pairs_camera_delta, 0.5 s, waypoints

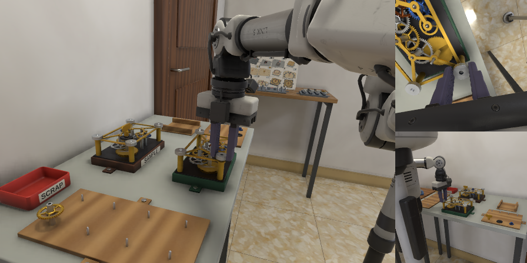R 52 44 518, -6 94 33, 88 20 -43, 24. Base. Camera 294, 6 -94 -33

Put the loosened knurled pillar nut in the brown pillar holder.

position x=+0 y=-1 z=-1 rotation rx=+0.9 ry=-16.4 rz=-5.6 grip=-5 | base forward=+0 left=+0 turn_left=+0.0
